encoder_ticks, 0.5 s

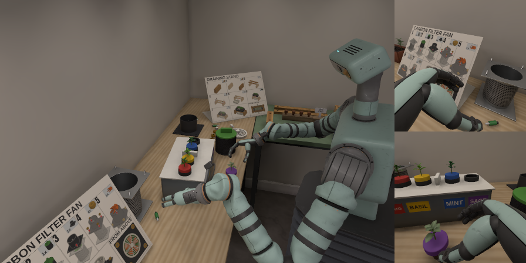R joints 29 45 -36 118 47 -55 97, 484 -85 96, 7 73 -68, 99 -10 0, 63, tips 13 2 105, 18 77 105, 3 77 105. L joints 14 35 14 125 45 -94 114, 514 381 192, 66 -38 -65, -50 -87 0, 63, tips 13 -1 105, 20 -77 105, 5 -77 106. Torso joints 248. Base. Camera 79 978 829, 45 -76 -47, -86 -50 -1
2380,2564,1640,3389,2586,1420,3148,63,13,2,105,18,77,105,3,77,105,2203,2443,2206,3470,2564,982,3350,63,13,-1,105,20,-77,105,5,-77,106,248,0,0,2048

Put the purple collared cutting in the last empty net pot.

2379,2489,1611,3338,2520,1427,3142,69,12,-2,105,18,80,105,3,80,105,2203,2443,2206,3470,2564,982,3350,63,13,-1,105,20,-77,105,5,-76,106,248,0,0,2048
